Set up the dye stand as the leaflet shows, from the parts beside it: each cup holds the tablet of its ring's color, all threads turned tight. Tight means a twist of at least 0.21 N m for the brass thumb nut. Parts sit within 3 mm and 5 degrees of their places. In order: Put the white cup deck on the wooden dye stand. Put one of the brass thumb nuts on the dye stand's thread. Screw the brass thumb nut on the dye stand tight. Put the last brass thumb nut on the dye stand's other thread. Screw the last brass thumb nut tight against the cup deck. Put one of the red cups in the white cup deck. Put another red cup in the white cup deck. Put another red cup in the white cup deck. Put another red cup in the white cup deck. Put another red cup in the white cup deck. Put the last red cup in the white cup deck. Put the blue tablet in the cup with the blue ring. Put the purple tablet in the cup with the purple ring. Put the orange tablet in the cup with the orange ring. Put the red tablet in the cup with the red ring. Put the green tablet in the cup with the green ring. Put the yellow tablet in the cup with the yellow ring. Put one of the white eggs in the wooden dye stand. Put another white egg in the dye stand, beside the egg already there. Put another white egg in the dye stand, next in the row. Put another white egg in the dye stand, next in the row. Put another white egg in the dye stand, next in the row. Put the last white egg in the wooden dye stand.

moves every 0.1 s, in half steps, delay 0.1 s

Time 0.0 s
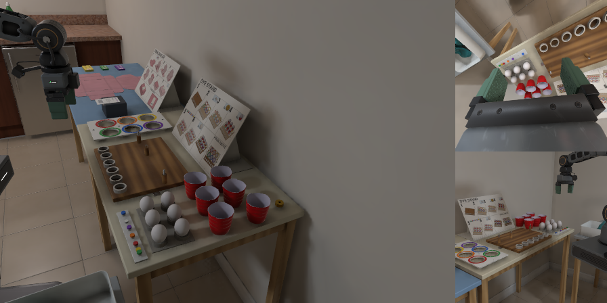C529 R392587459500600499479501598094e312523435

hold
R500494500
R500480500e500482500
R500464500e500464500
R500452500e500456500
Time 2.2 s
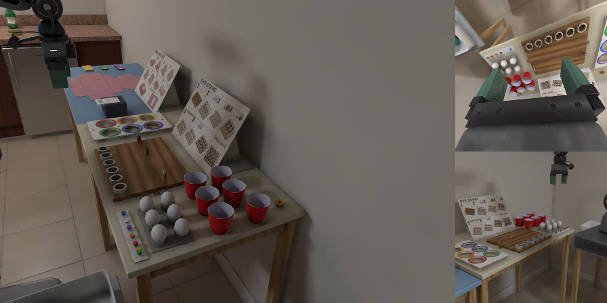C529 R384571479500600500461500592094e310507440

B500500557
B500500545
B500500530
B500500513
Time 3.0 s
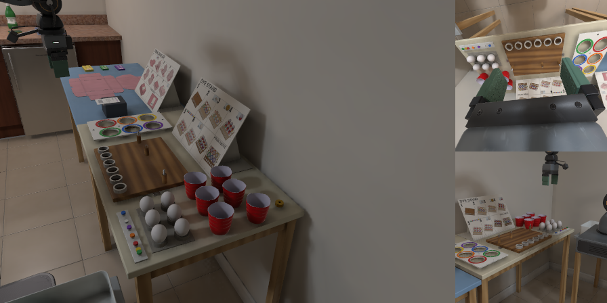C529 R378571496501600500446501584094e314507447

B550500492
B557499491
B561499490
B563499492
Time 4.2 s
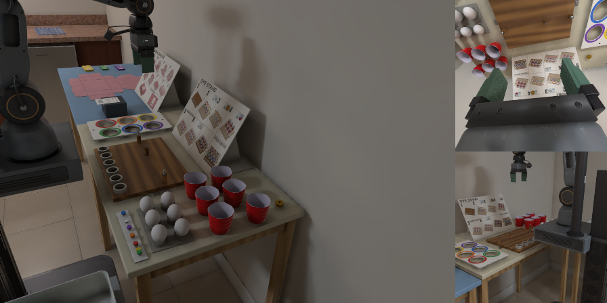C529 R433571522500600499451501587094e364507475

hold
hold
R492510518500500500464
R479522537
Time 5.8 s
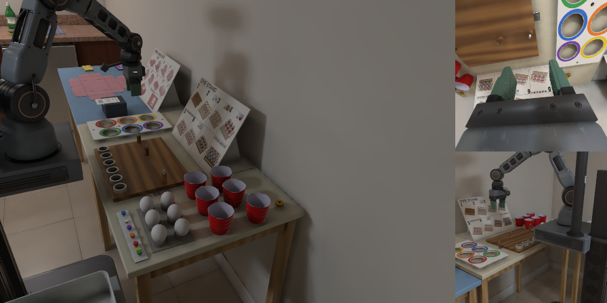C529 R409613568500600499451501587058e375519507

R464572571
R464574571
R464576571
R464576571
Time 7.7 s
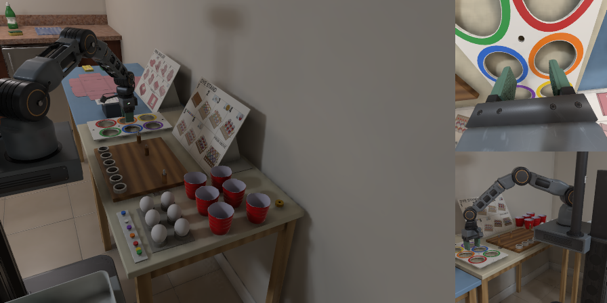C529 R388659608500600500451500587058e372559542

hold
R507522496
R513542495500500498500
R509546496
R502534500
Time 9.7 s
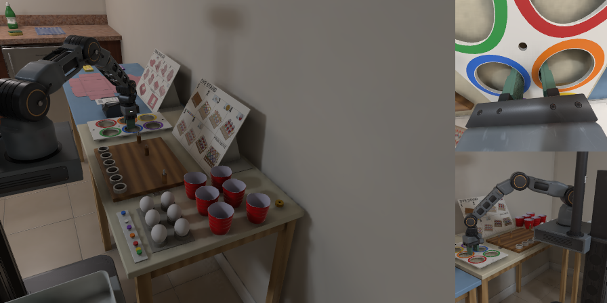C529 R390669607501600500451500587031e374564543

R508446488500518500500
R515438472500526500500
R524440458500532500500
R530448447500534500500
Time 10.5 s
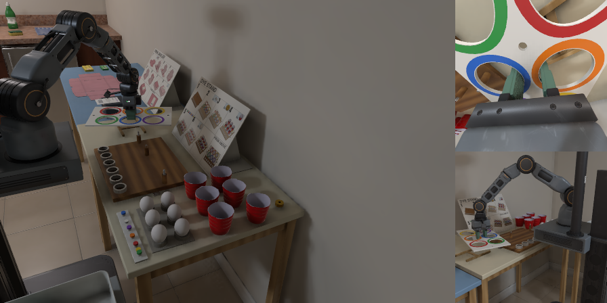C529 R400649590501600501491500600030e378540530

R538480431500534500500
R538482431500534500500
R538484431498536500500
R538488429498536500500
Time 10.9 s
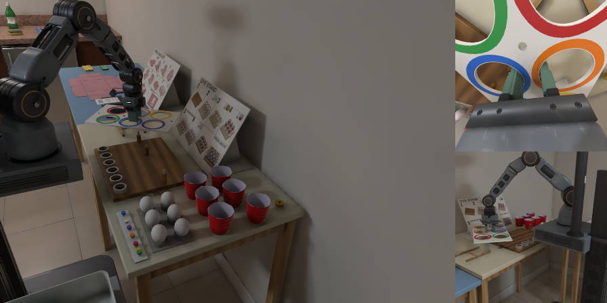C529 R408644574501600500519500598030e382532521

R538490431500534500500
R538492429500534500500
R538494429500534500500
R538496429500534500500
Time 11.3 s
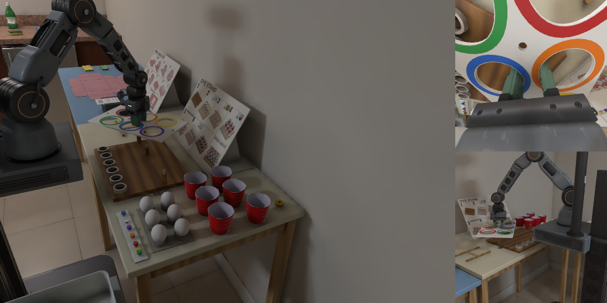C529 R416643559500600500544500590030e386527513

R538498431498534500500
R538502431498534500500
R538506431500536498500
R538512431500536498500
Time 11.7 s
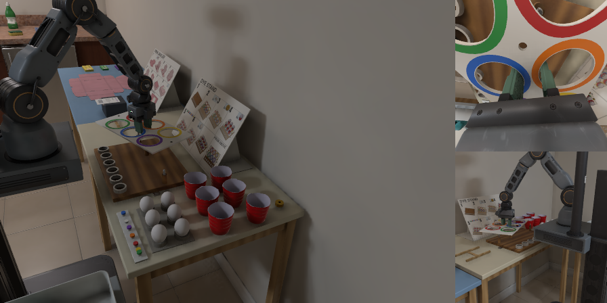C529 R425643543500600500567500574030e391525506

R537518433500534500500
R534524438498532500500
R523528456498526500500
R511528477500518500500
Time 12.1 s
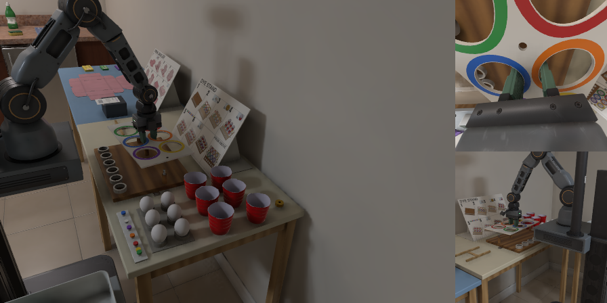C529 R432648529500600500584500555030e397527502

R505516493
R502504498
R500498500500500498500
R500498500
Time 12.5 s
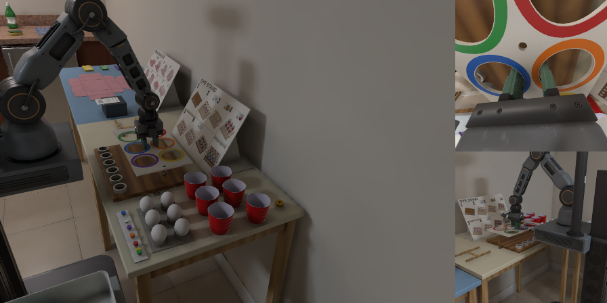C529 R433651527500600500587500550030e399528502

R500498500500500500500
hold
hold
R500502500
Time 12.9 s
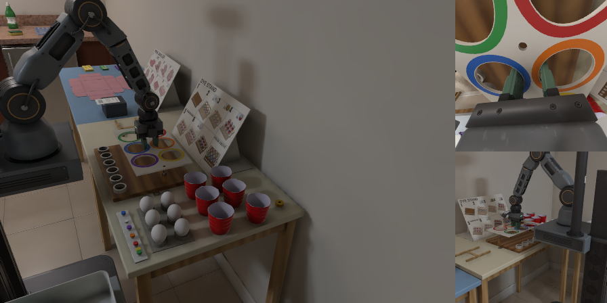C529 R433651527500600500587500550030e399528502

R498508500
R498510498
R498510498
R500510500
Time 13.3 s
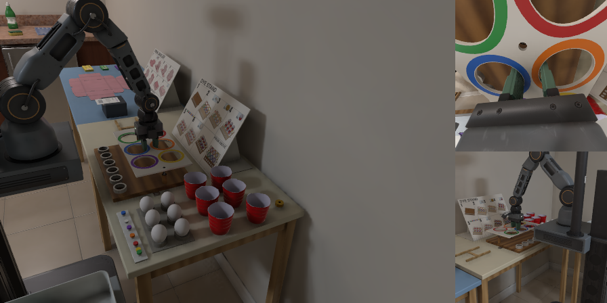C529 R433653527500600500587500550030e400529503

R500508500
R500508500
R500510500
R500510500
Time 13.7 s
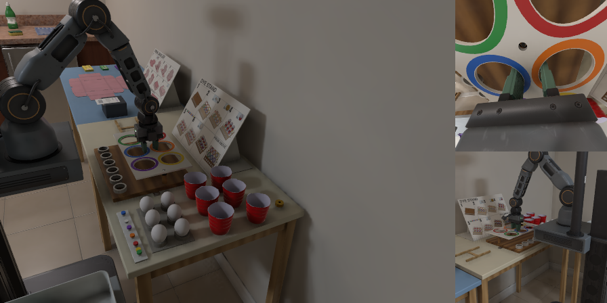C529 R433656527500600500587500550030e401531504

R500508500
R500508500
R500508500
hold
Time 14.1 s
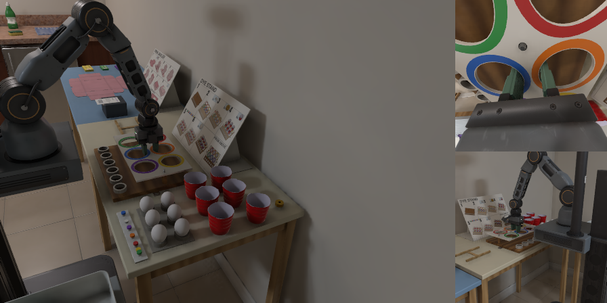C529 R433658527500600500587500550030e402532505

hold
R500502498500500500521
hold
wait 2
R500502500
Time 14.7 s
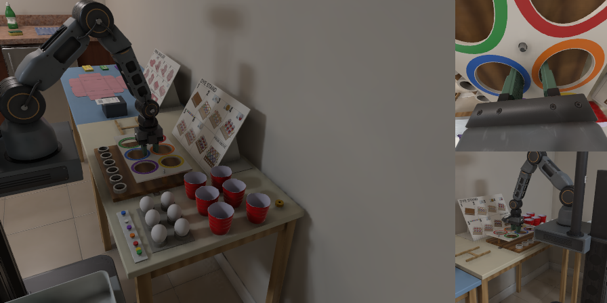C529 R433659527500600500587500550041e402532505

hold
hold
hold
R500480500500500500490
R503462497500498500500
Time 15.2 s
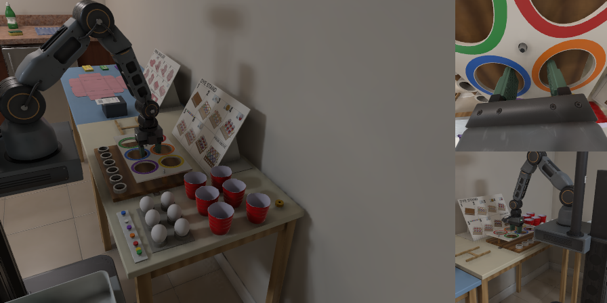C529 R433658527500600500587500550051e401531504

R518448488500494500500
R534442478500490500500
R549434469500488500500
R556428464498488500500
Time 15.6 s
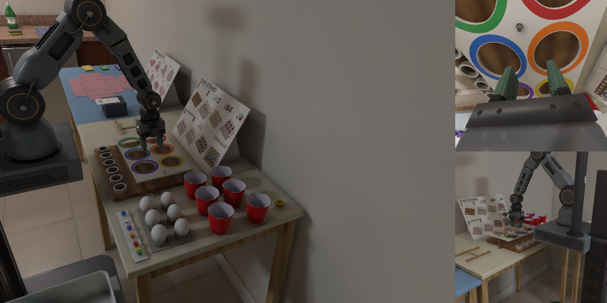C529 R439644522501600500583500556044e398525497

R561426460498486500500
R563428460500486500500
R563430460500486500500
R565430460500486500500
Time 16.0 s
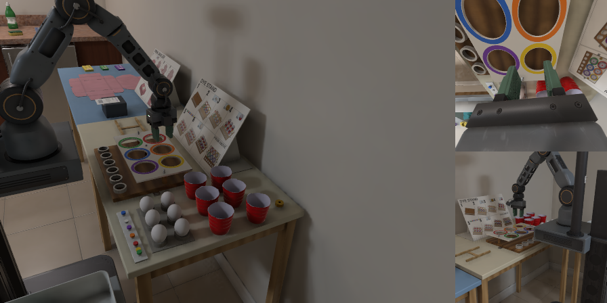C529 R451630514500600500578500563041e396520488

R567432459498486500500
R567434457498486500500
R565434458500486500500
R567434457500486500500
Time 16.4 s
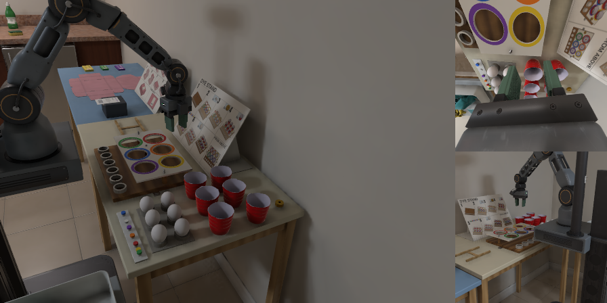C529 R465615505500600499570500571041e397520483

R567438457500486500500
R565444460500488500500
R552464466500490500500
R538482476498492498500
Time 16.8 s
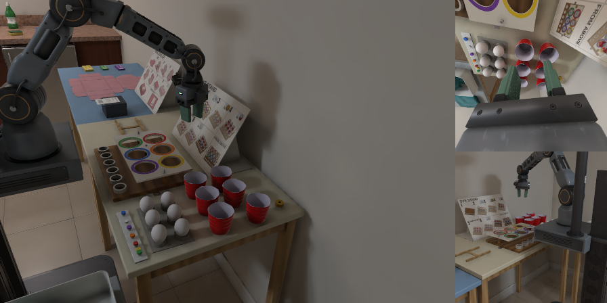C529 R479602496500600500563500578041e402523479

R520494488
hold
hold
hold
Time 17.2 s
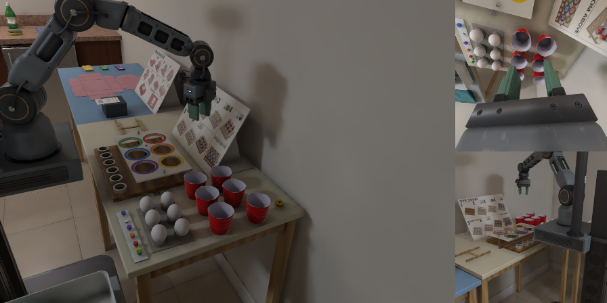C529 R483601493500600499561501579041e404524479

hold
hold
R498500500
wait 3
B504500500
B514500500
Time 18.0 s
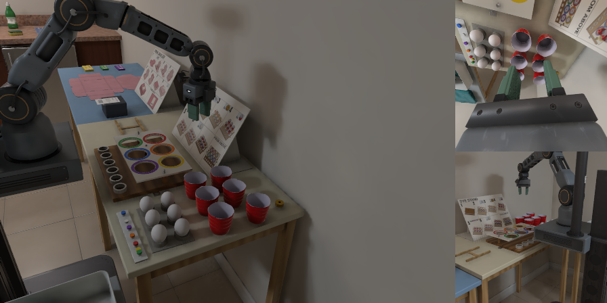C529 R483600493500600499561501579041e404523479

R502502502 B527500500
B540500499
B550500499
B556500499
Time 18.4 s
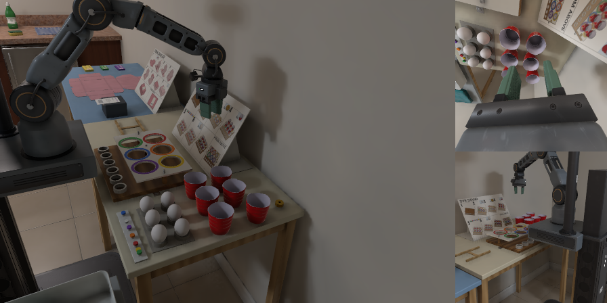C529 R497601501501600499561501579041e418523487

B559500500
B558500500
B553500500
B544500500
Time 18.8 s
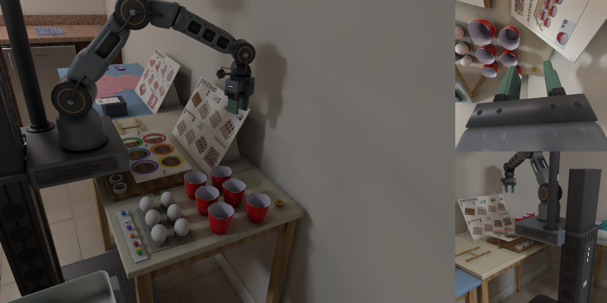C529 R519601514500600499561501579041e440523499

B533500500
B520500500
hold
hold
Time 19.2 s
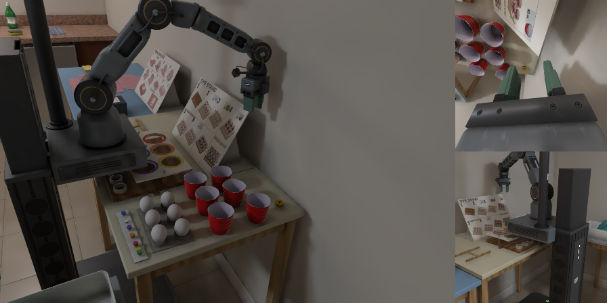C529 R528601518500600499561501579041e448523504

hold
hold
R511508485500496500500
R519518465500494500500
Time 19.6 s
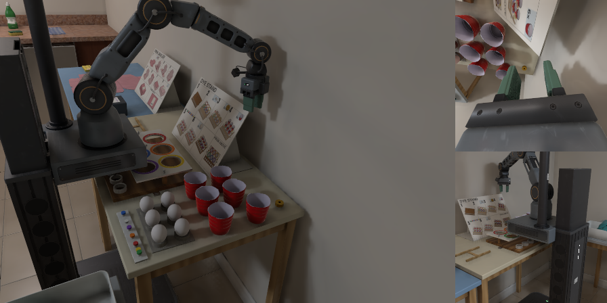C529 R528601517500600499560501580041e449524504

R532540446500490500500
R539560434500488500500
R541570432500486500500
R541574432500486500500
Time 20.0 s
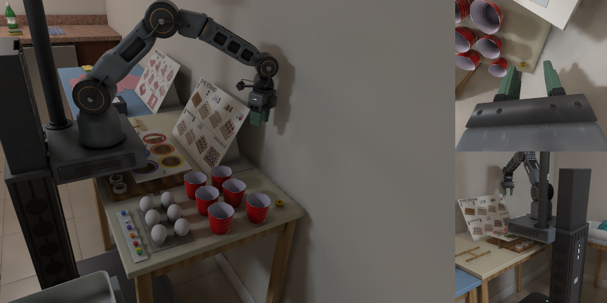C529 R535613504500600499553501585041e457531499

R541578432500486500500
R539580434500484498500
R538580437500484498500
R536580439500486500500
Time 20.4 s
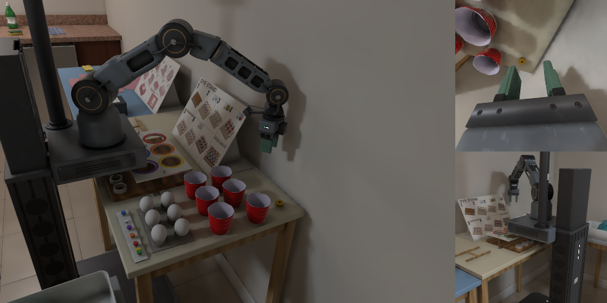C529 R545632488500600499542501591041e467544493

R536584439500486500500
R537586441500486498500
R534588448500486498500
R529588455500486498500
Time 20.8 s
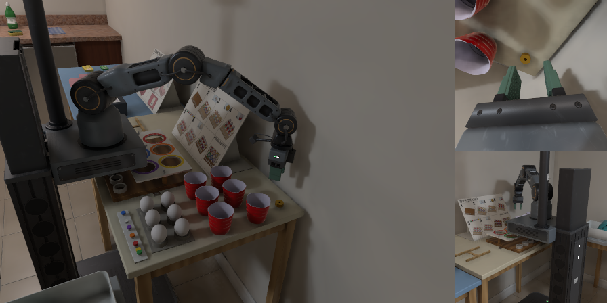C529 R551649477500600499533501594041e475563486

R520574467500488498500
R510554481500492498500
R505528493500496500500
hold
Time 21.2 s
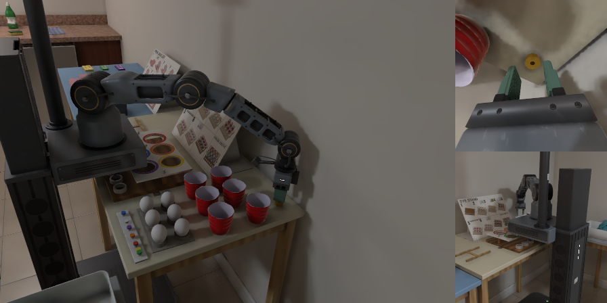C529 R554661472500600499527501596041e478576484

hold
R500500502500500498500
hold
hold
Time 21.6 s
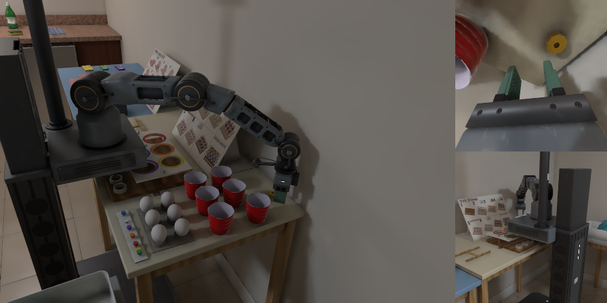C529 R554661472500600499526501596041e478576484

R497494513500506500500
R491490526500512500500
R485492544500516500500
R481498553500520500500
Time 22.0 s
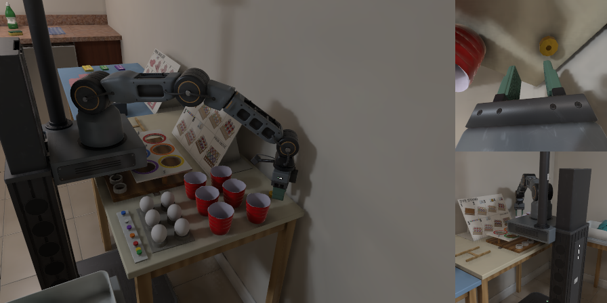C529 R552660477500600499534501594041e477571487

R485504544500518500500
R490508529500512500500
R495506513
R499502504500502500500
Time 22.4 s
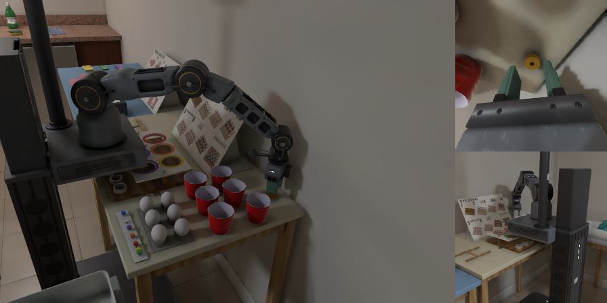C529 R550661484500600499543501590041e477568490

hold
hold
R500518500
R502538500
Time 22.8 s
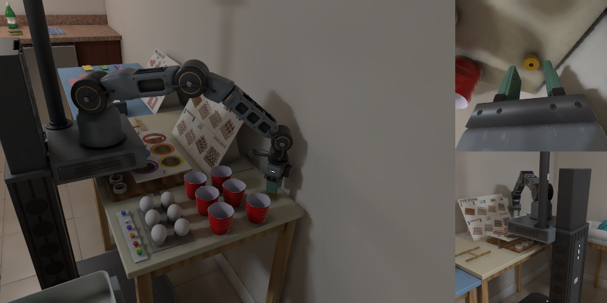C529 R550663484501600499543501590041e477569490

R502540500
R500528500
R498514500
hold
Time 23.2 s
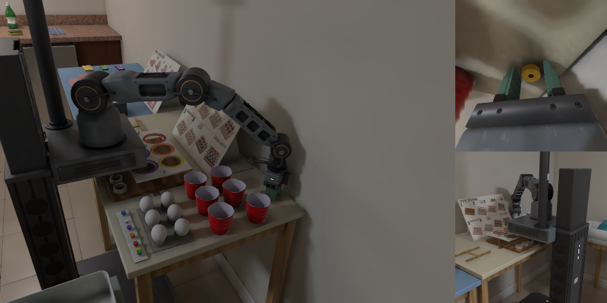C529 R550669484500600499543501590041e478574490

hold
R500500500500500500460
R500500500500500500460
R500500500500500500460
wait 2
R500500500500500500467
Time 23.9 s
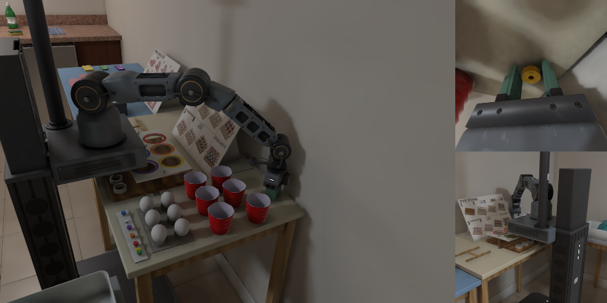C529 R550669484500600499543501590029e478574490

hold
hold
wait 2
R498474500500496500500
R492448502500490500500
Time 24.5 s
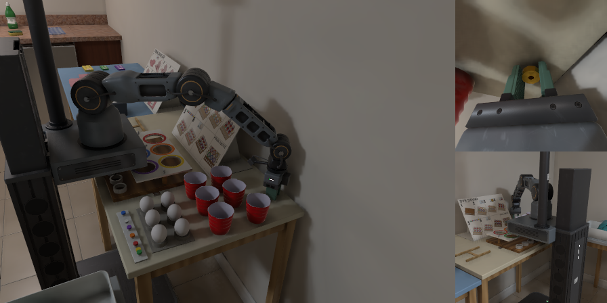C529 R550667484500600499542501591027e478572490

R467432507500480500500
R439428513500472502500
R419436515500468502500
R407450516500468502500
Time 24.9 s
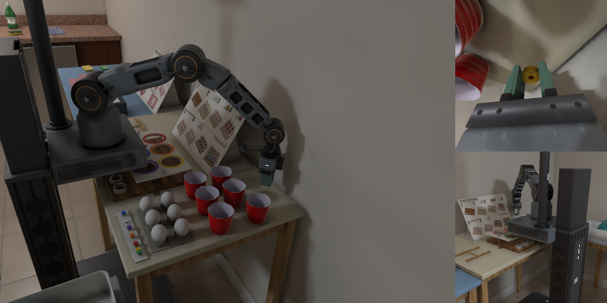C529 R539653487501600499524500597027e471551491

R399462517500468502500
R396470520500466502500
R396478520500466502500
R396482520500468502500
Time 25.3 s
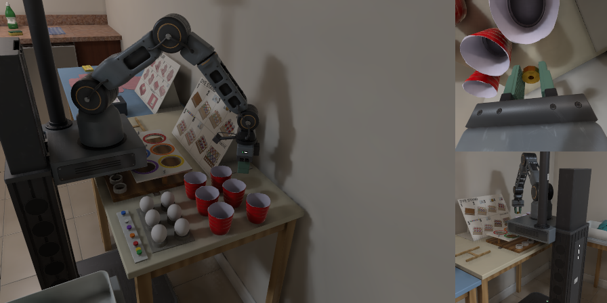C529 R517646491501600500499500600027e459533493

R396486520500468502500
R394490519500468500500
R394494519500468500500
R396496520500468502500
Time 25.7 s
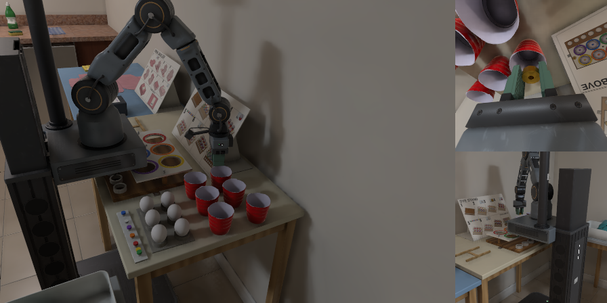C529 R494644496501600500475500597027e447522496

R398502520500468502500
R401508517500470502500
R421512513500476502500
R449514509500482500500
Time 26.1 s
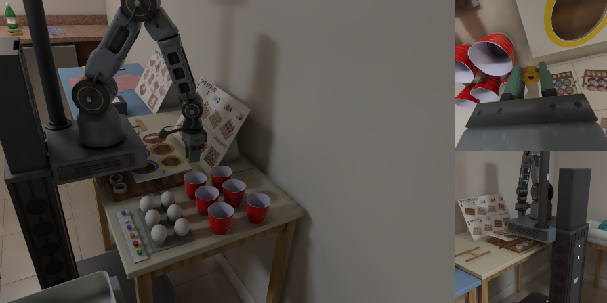C529 R473645500500600500454500589027e439517498

R477510505500490500500
R492504502
hold
hold
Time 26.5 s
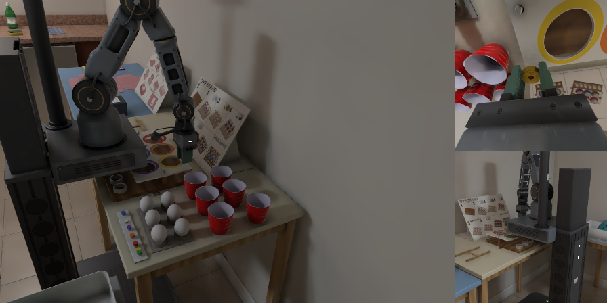C529 R470647500500600500450500587027e439517498

B499500500
B490500500
B475500500
B462500500
B458500500
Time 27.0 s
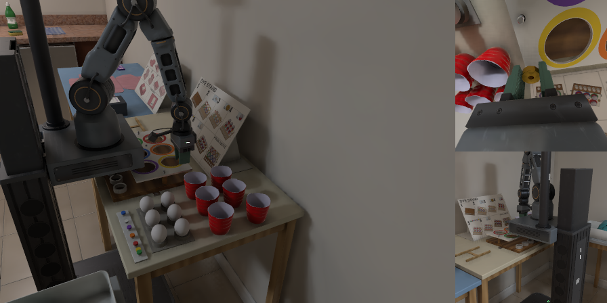C529 R464647497500600500450500587027e431517493

B463500500
B477500500
hold
hold
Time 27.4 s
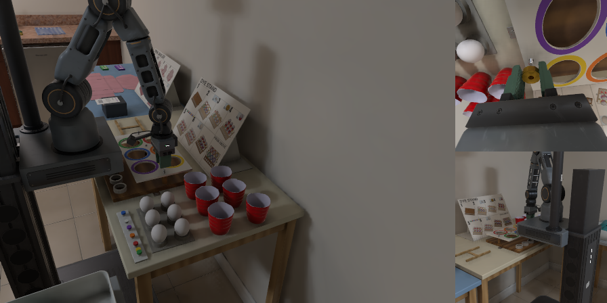C529 R452646490501600500450500587027e422517488

hold
hold
hold
R502504500
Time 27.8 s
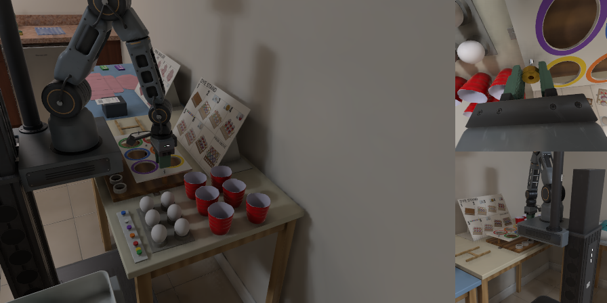C529 R452646490500600500450500587027e422517488

R502508500
R500510500
R500512502
R502512502
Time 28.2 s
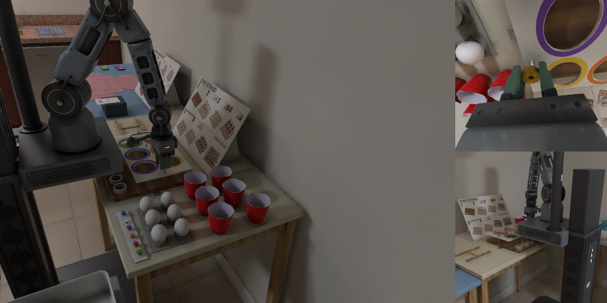C529 R452648491500600500450500587027e424519488

R502510500
R500510500
R500510500
R500510500
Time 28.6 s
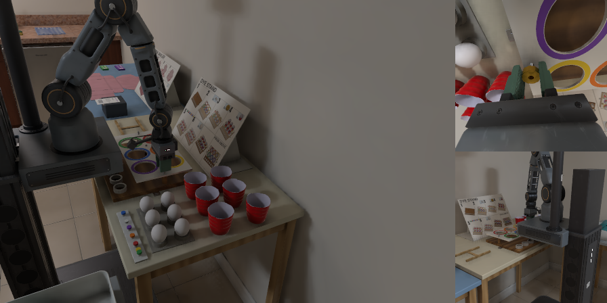C529 R453651491500600500450500587027e427520489

R500510500
R500512500
hold
hold
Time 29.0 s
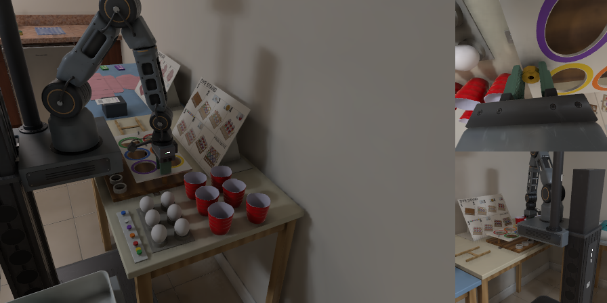C529 R453653491501600500450500587027e429522489

hold
hold
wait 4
R498500500500540500500
R498500500500580500500
